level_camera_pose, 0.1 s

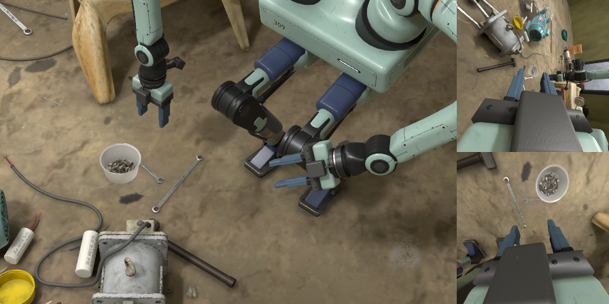R -121 1433 1387, 0 100 -1, -81 0 58, 60. L 173 1240 1042, -87 47 15, -27 -70 66, 36. Camera 1671, 4 75 66, 100 -5 0
R470858597500600499419500558060 L543810510413547515473430566036

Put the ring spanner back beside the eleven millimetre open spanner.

R469857597500600500419500558060
